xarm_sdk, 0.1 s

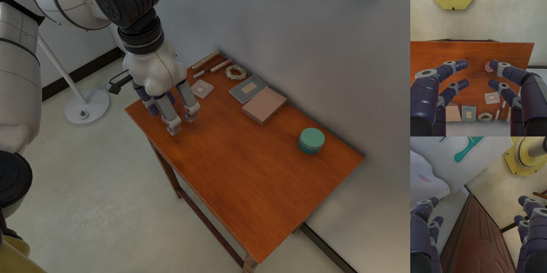R 344 -647 208, 0 0 -100, 0 100 0, 202, tips 29 -117 235, 29 116 235, -29 116 235, -29 -116 235. L 360 588 76, 2 1 -100, -58 82 0, 54, tips 30 40 234, 29 -40 234, -29 -40 235, -29 40 235. Camera 474 119 652, -4 55 -84, 99 -8 -9
right.set_servo_cartesian([344.4, -647.4, 207.9, 180.0, 0.1, 180.0])
right.set_gripper_position(850)
right.move_thumb(29.5, -116.6, 234.7)
right.move_index(29.5, 116.4, 234.7)
right.move_middle(-29.5, 116.4, 234.7)
right.move_ring(-29.5, -116.4, 234.7)
left.set_servo_cartesian([360.2, 588.3, 76.0, -179.8, 1.3, -144.9])
left.set_gripper_position(227)
left.move_thumb(29.7, 39.7, 234.5)
left.move_index(29.5, -39.8, 234.4)
left.move_middle(-29.5, -39.9, 234.6)
left.move_ring(-29.5, 40.1, 234.7)

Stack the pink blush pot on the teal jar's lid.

right.set_servo_cartesian([344.7, -647.3, 207.8, 180.0, 0.0, 180.0])
left.set_servo_cartesian([355.5, 589.6, 75.0, -179.8, 1.3, -144.8])
left.set_gripper_position(228)
left.move_thumb(29.7, 39.5, 234.4)
left.move_index(29.5, -39.4, 234.7)
left.move_middle(-29.5, -40.6, 234.4)
left.move_ring(-29.5, 39.8, 234.6)
